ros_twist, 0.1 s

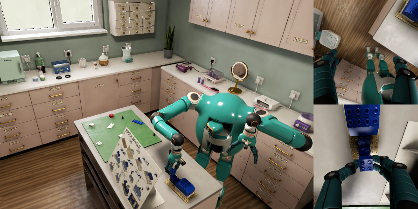R 527 -159 81, 4 -2 -100, 93 -38 4, 26, tips 0 -21 145, 12 21 146, -12 22 146. L 399 183 266, 0 0 -100, 0 -100 0, 126, tips 0 75 145, 12 -74 147, -12 -74 147. Base. Camera 1460 160 1105, -78 -38 -50, -46 89 5

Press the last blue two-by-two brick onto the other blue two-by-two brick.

right_twist: {linear: {x: -0.004, y: 0.002, z: 0.000}, angular: {x: 0.00, y: 0.00, z: 0.00}}
right_gripper: {position: 0.011}
right_thumb: {thumb_x: 0.000, thumb_y: 0.000, thumb_z: 0.000}
right_index: {index_x: 0.000, index_y: 0.000, index_z: 0.000}
right_middle: {middle_x: 0.000, middle_y: 0.000, middle_z: 0.000}
left_twist: {linear: {x: 0.000, y: 0.000, z: 0.000}, angular: {x: 0.00, y: 0.00, z: 0.00}}
left_gripper: {position: 0.126}
left_thumb: {thumb_x: 0.000, thumb_y: 0.000, thumb_z: 0.000}
left_index: {index_x: 0.000, index_y: 0.000, index_z: 0.000}
left_middle: {middle_x: 0.000, middle_y: 0.000, middle_z: 0.000}
cmd_vel: {linear: {x: 0.000, y: 0.000}, angular: {z: 0.00}}
